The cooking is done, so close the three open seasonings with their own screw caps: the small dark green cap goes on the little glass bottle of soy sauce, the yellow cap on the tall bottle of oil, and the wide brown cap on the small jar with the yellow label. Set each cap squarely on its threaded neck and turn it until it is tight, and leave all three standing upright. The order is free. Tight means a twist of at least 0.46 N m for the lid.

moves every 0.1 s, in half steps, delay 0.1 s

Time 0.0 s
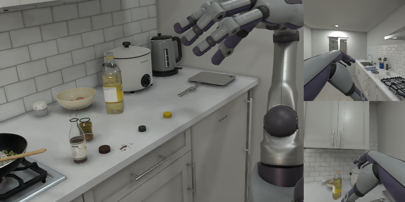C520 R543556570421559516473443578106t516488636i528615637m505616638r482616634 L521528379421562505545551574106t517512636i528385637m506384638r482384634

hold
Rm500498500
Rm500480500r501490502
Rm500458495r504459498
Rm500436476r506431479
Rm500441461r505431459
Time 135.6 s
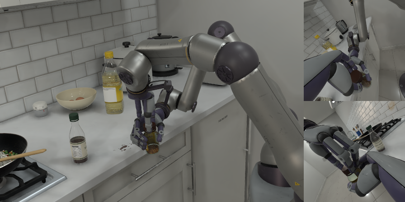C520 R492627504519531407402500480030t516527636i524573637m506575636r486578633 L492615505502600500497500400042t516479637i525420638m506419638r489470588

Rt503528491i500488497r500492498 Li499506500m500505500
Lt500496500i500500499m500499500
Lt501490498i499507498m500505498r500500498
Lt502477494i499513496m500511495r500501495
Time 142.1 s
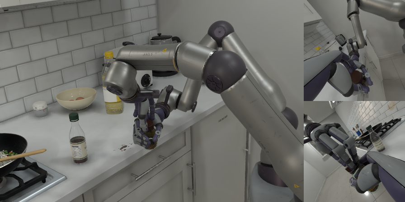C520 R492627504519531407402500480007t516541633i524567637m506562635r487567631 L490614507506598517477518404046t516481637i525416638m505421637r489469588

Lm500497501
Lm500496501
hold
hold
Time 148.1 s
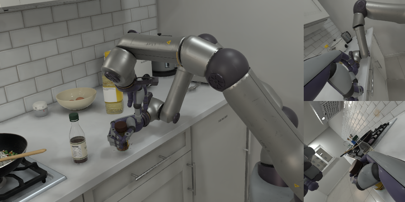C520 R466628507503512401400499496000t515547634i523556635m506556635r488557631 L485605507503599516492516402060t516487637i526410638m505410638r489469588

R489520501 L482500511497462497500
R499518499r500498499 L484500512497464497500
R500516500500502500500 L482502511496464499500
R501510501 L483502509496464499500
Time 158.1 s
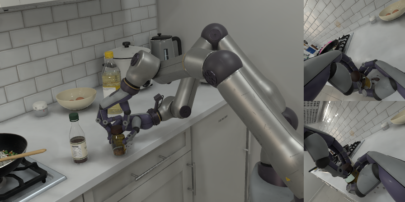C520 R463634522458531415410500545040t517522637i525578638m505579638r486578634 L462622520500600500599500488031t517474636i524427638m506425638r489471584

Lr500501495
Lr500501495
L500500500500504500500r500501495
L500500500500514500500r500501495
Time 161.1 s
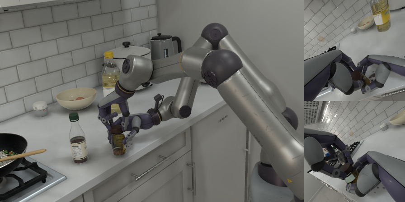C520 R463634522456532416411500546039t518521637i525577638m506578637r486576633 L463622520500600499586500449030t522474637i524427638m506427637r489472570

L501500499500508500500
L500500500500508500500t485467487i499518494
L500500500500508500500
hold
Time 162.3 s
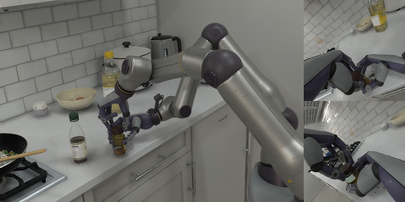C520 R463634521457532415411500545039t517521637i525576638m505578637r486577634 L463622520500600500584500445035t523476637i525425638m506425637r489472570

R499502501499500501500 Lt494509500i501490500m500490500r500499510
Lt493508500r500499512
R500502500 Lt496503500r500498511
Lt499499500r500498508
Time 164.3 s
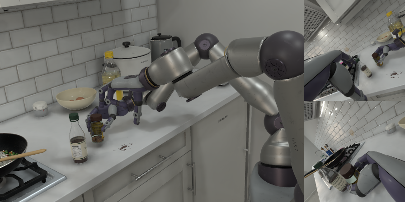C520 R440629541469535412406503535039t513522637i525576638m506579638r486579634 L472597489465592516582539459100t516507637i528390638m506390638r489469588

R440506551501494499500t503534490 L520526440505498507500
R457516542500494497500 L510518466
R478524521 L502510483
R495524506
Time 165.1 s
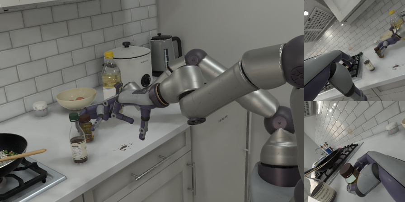C520 R429634550473536411405504530039t515522637i525577638m506579638r486578634 L476602478460590518581544462100t516507637i528390638m505390638r489469588

hold
L500500500
R500510500t500518497i500491498m500495499r500497499
Rt499500500i500499500m500499500r500500501
Rt499499500i500501500m500501500r500501500
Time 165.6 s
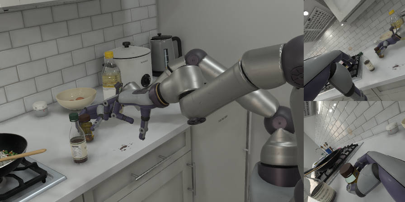C520 R429634551473536411405504530039t516522637i525577638m505579638r486578634 L476602478460590518581544462100t516507637i528390638m505390638r489469588

R501508499t499499500i500502500m500502500r500502500
Rt499500500i500503500m500503500r500503500
Rt499499500i500503500m500503500r500503500
Rt500494499i501508500m500508500r499508500
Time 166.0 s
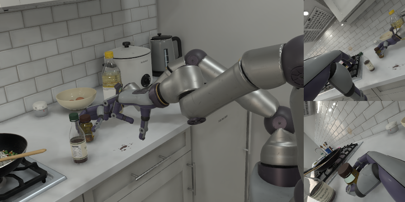C520 R429635550473536411405505530045t516518637i525579638m506581638r486580634 L476602478460590518581544462100t516507637i528390638m505390638r489469588

Rt500488499i501512500m500512500r499512500
Rt500488500i501514500m500514500r499514500
Rt500493500i501510500m500509500
hold
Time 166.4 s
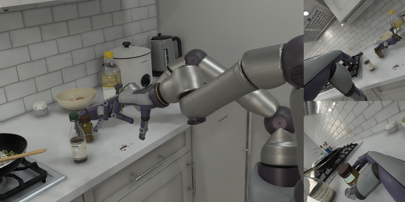C520 R429635550473536411405505530067t516508637i526591638m505593638r485592634 L476602478460590518581544462100t516507637i528390638m505390638r489469588

Rt501500500
hold
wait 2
R505496513500504500500t500495500i501506500m500506500r499506500
R513490528500510500500t500490500i501511500m500510500r499510500
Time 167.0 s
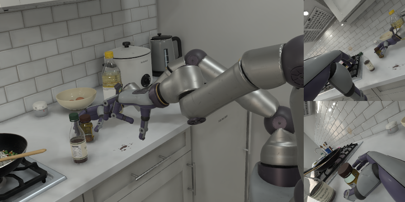C520 R429635550474536411405505530074t517506637i527596638m505597638r484597634 L476602478460590518581544462100t516507637i528390638m505390638r489469588

R521482543500516500500
R527474551500520500500
R535462551501526501500
R540452545503530500500
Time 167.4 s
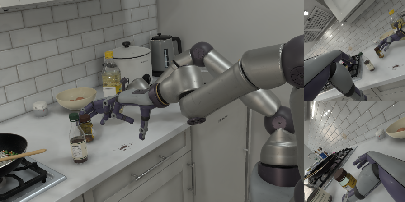C520 R433631559464536414409505540094t517496637i528607638m505607638r483607634 L476602478460590518581544461100t516507637i528390638m506390638r489469588

R543448539501534499500
R546448536501534499500
R551448533504534498500
R557446530506532497500
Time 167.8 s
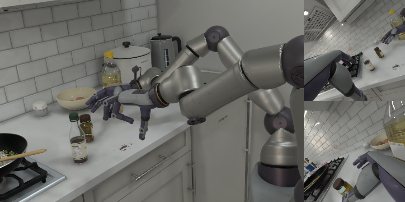C520 R443619570441537428423504564095t517496637i528607638m506607638r483607634 L476602478460590518581544461100t516507637i528390638m506390638r489469588

R562450524508530497500
R566454522511528497500
R559462515510524495500
R544472511507516495500
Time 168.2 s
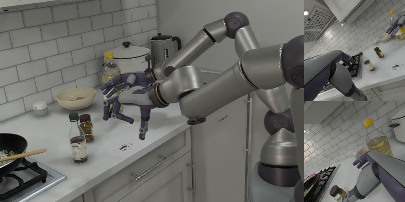C520 R456609576427541445440501580095t517496637i528607638m506607638r483607634 L476602478460590518581544461100t516507637i528390638m505390638r489469588

R526482502504508498500
R508492500
R500498500501500499500
hold
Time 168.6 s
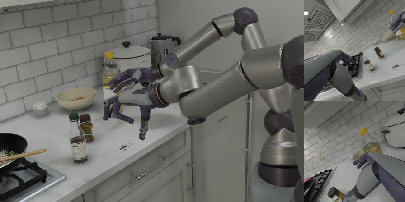C520 R461606577425544451445500583095t517496637i528607638m505607638r483607634 L476602478460590518581544462100t516507637i528390638m505390638r489469588

hold
hold
hold
hold
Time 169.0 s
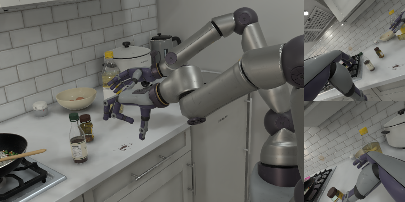C520 R461606577425544451445500583095t517496637i528607638m505607638r483607634 L476602478460590518581544462100t516507637i528390638m505390638r489469588

hold
hold
hold
hold
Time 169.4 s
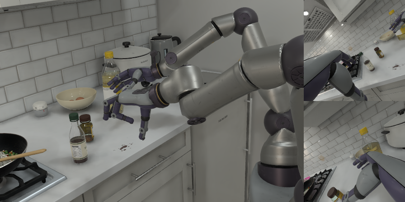C520 R461606577425544451445500583095t517496637i528607638m505607638r483607634 L476602478460590518581544462100t516507637i528390638m506390638r489469588

done
